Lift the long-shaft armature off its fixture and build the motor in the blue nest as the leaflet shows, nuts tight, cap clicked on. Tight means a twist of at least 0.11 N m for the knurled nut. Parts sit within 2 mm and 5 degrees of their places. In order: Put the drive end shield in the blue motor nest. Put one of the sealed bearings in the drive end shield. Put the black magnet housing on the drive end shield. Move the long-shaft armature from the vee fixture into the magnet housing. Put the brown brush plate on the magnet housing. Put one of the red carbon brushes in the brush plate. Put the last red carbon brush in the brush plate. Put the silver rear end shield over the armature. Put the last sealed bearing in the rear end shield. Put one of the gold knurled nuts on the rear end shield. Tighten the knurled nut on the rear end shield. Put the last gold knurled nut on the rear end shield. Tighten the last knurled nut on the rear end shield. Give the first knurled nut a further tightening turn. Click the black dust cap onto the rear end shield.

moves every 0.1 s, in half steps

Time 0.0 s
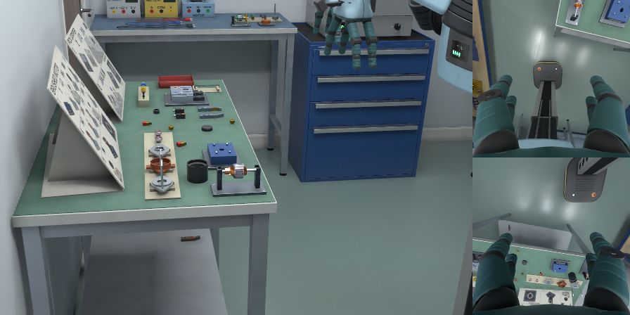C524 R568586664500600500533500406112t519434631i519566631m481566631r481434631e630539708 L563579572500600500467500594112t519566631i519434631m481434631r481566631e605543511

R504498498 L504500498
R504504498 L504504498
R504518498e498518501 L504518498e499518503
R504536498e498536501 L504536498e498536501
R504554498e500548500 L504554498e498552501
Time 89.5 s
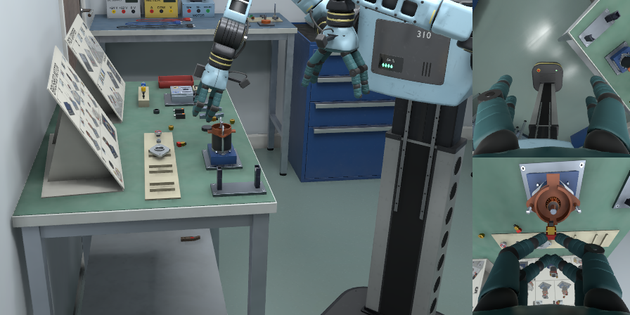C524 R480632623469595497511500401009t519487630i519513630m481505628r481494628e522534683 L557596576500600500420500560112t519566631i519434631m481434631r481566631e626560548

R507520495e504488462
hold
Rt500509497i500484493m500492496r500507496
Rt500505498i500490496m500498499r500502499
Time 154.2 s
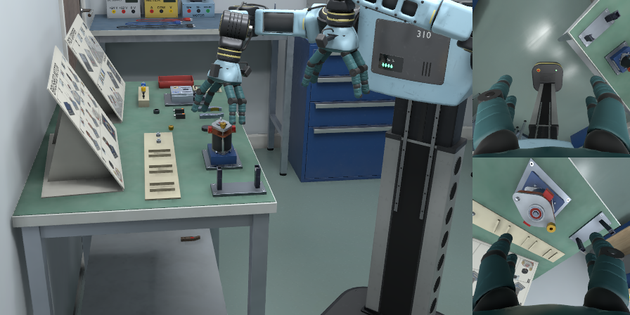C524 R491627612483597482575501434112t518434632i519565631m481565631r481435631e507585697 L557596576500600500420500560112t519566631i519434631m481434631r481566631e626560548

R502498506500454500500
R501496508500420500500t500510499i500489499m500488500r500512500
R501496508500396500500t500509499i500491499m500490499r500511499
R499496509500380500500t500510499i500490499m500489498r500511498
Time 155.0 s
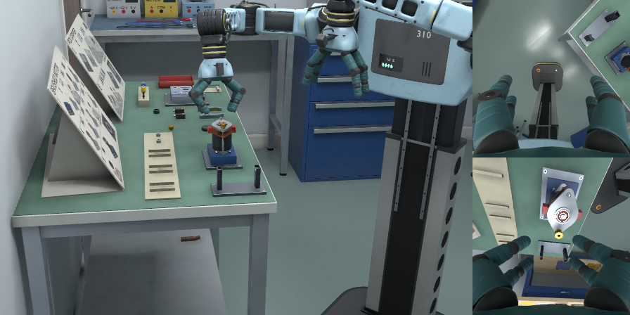C524 R491626614510597477592500538050t519468618i519534619m481533618r481468618e508584699 L557596576500600500420500560112t519566631i519434631m481434631r481566631e626560548

R500496506498366501500t500510489i500489488m500490489r500510489
R502496506498366501500t500508494i500492492m500492493r500509494
R502496506500366500500t500508496i500492495m500492496r500508496
R502496506500368500500t500509499i500491498m500491498r500509498
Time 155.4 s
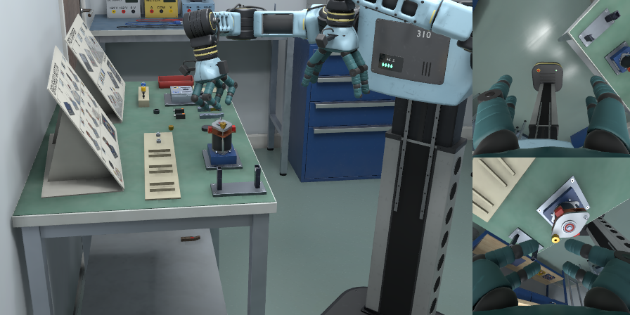C524 R491626615523597489544500590028t519479609i519523609m481523610r481478610e506586693 L557596576500600500420500560112t519566631i519434631m481434631r481566631e626560548

R502496506500368500500t500502499i500498498m500498498r500502498
R502496506500368500500t500501500i500498499m500497499r500502499
R505496507500366500500t500501500i500499500r500501500e489502448
R505496507500366500500t500502500i500497500m500497500r500502500e491496452
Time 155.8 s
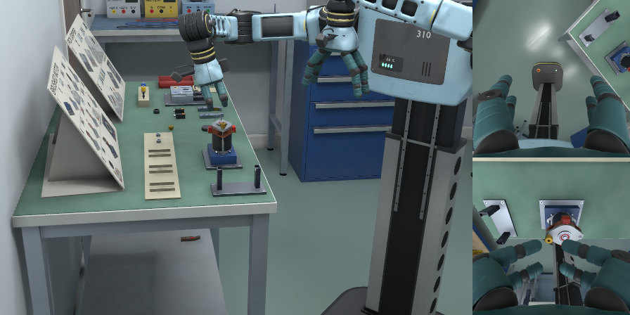C524 R491626616525597506475500597022t519481609i519520609m481519608r481481609e504588684 L557597576500600500420500560112t519566631i519434631m481434631r481566631e626560548

R505494507500366500500m500498500e492484460
R505494507500368500500i500499500m500499500e493476468
R505494507500368500500t500501500i500499500m500499500r500502500e495470476
R505494507501368502500r500501500e497472486
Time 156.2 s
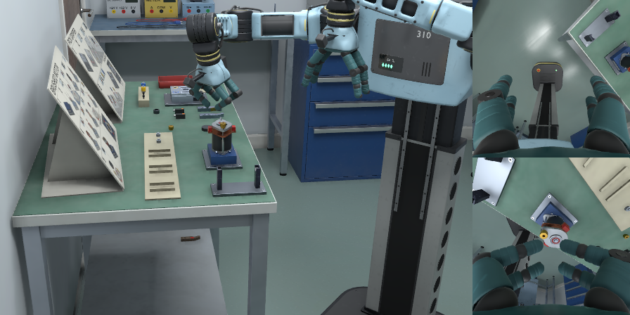C524 R491625617515597521418501557019t519483609i519518609m481517608r481483608e503585679 L557596576500600500420500560112t519566631i519434631m481434631r481566631e626560548

R505496507501368502500i500498500m500499500r500501500
R506496508503366501500i500500501m500501500r500500501
R506496508502368499500t500501500i500499500m500499500r500501500
R506496508502374499500m500500501r500500501
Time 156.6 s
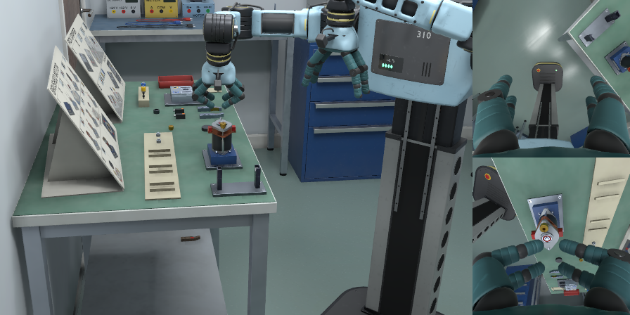C524 R491625619497597525401500489017t519484609i519517609m481517608r481483609e503582679 L557596576500600500420500560112t519566631i519434631m481434631r481566631e626560548

R506496508502384499500i500499500
R505502507500410500500
R504506505500438500500t500499500
R503510503500466500500
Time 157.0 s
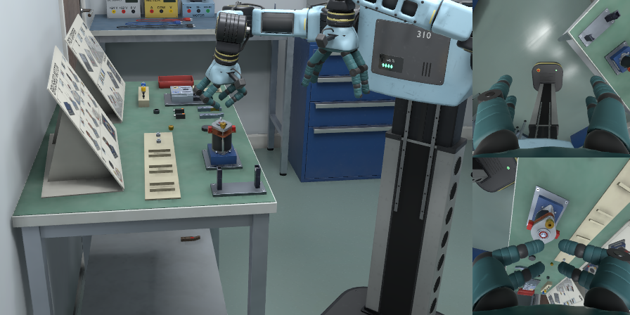C524 R491625620486597521416500445017t519484609i519517609m481517609r481483609e503582683 L557596576500600500420500560112t519566631i519434631m481434631r481566631e626560548

R504510500
hold
hold
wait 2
R503498501
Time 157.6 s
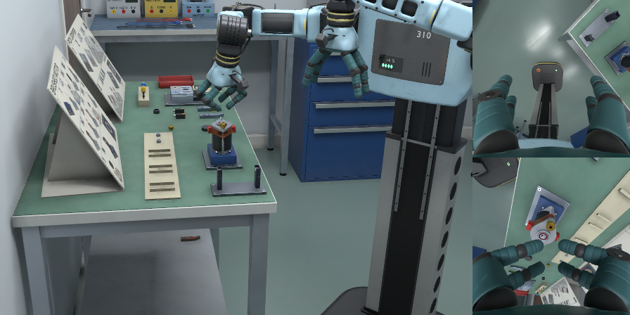C524 R491627619485597521419500442017t519483609i519517609m481517609r481483609e503582684 L557596576500600500420500560112t519566631i519434631m481434631r481566631e626560548

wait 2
R503510501
R503524503
R503538503
R503544503
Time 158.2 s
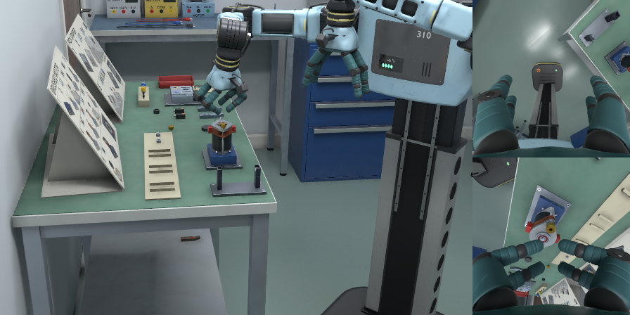C524 R491630620485597521419500442017t519483609i519517609m481517609r481483609e503583684 L557596576500600500420500560112t519566631i519434631m481434631r481566631e626560548

R503540501
R503532501
R503520501
R503514501
